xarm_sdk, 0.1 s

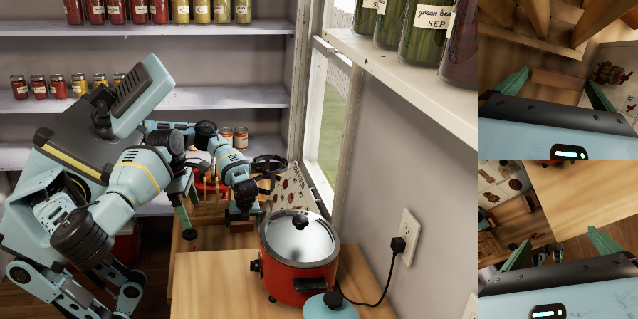R 442 -234 370, 26 0 -97, 0 -100 0, 110. L 558 178 39, -8 33 -94, 98 22 -1, 110. Base. Camera 638 -1146 1004, -6 89 -46, 100 8 1
right.set_servo_cartesian([442.4, -233.9, 369.6, 179.8, -14.9, 0.1])
right.set_gripper_position(850)
left.set_servo_cartesian([558.2, 178.3, 38.5, -179.4, -19.6, 102.3])
left.set_gripper_position(850)
base.move(0.0, 0.0, 0.0)

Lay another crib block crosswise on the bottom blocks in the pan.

right.set_servo_cartesian([442.3, -233.9, 369.7, 179.8, -14.9, 0.1])
left.set_servo_cartesian([558.3, 178.0, 31.3, -179.5, -19.5, 102.3])
